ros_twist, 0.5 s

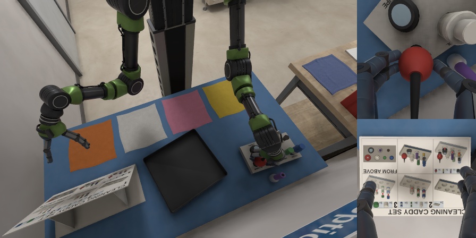R 390 -656 1057, 55 0 -83, -8 100 -5, 126, tips 0 -75 146, 12 74 147, -12 74 147. L 709 130 906, 0 -1 -100, 76 64 -1, 47, tips 0 32 146, 12 -31 147, -12 -32 147. Base. Camera 765 -294 1738, -44 15 -88, 37 93 -3

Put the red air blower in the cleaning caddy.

right_twist: {linear: {x: 0.000, y: 0.000, z: 0.000}, angular: {x: 0.00, y: 0.00, z: 0.00}}
right_gripper: {position: 0.126}
right_thumb: {thumb_x: 0.000, thumb_y: 0.000, thumb_z: 0.000}
right_index: {index_x: 0.000, index_y: 0.000, index_z: 0.000}
right_middle: {middle_x: 0.000, middle_y: 0.000, middle_z: 0.000}
left_twist: {linear: {x: 0.002, y: 0.000, z: -0.022}, angular: {x: 0.00, y: 0.00, z: 0.00}}
left_gripper: {position: 0.032}
left_thumb: {thumb_x: 0.000, thumb_y: 0.000, thumb_z: 0.000}
left_index: {index_x: 0.000, index_y: 0.000, index_z: 0.000}
left_middle: {middle_x: 0.000, middle_y: 0.000, middle_z: 0.000}
cmd_vel: {linear: {x: 0.000, y: 0.000}, angular: {z: 0.000}}
